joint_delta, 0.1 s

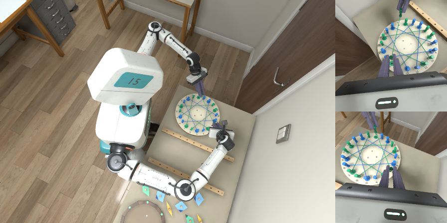R joints 92 19 -96 74 -62 55 138, 542 68 99, 1 61 -79, 100 -3 0, 13. L joints 70 83 -69 124 91 -59 -5, 444 270 98, 39 -38 -84, -71 -71 -1, 13. Torso joints 294. Base. Camera 235 -307 1184, 0 36 -93, 99 11 5

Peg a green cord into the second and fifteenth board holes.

R474478498479494484476488 L470526484500496539469487 B500500500
